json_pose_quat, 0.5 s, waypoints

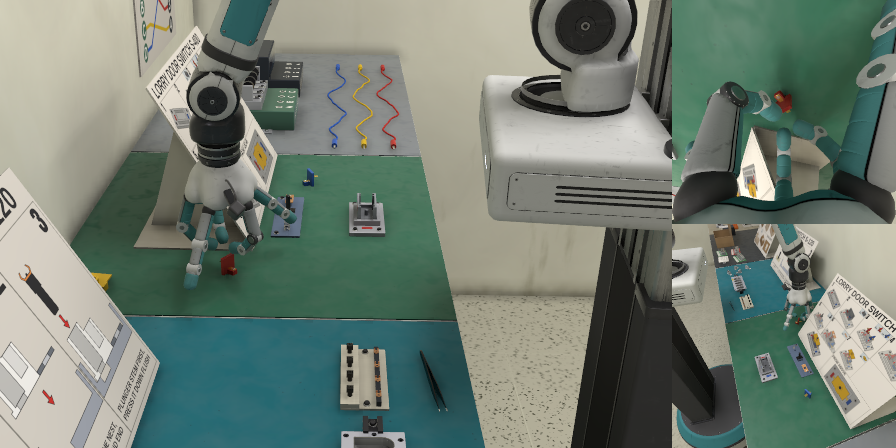R 528 -45 860, 1 -9 -100, 88 -47 5, 20, tips 0 -17 132, 113 -36 129, 11 15 132, -11 14 132, -112 -36 130. Camera 233 1071 1442, 10 -90 -43, -99 -12 1
{"arm": {"position": [0.528, -0.045, 0.860], "rotation": [0.040, 0.857, 0.513, -0.019], "gripper": 0.020, "thumb": [0.000, -0.017, 0.132], "index": [0.113, -0.036, 0.129], "middle": [0.011, 0.015, 0.132], "ring": [-0.011, 0.014, 0.132], "little": [-0.112, -0.036, 0.130]}}

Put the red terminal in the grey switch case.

{"arm": {"position": [0.527, -0.045, 0.839], "rotation": [0.039, 0.857, 0.514, -0.020], "gripper": 0.018, "thumb": [0.000, -0.017, 0.133], "index": [0.113, -0.037, 0.128], "middle": [0.010, 0.014, 0.131], "ring": [-0.010, 0.014, 0.133], "little": [-0.113, -0.037, 0.130]}}
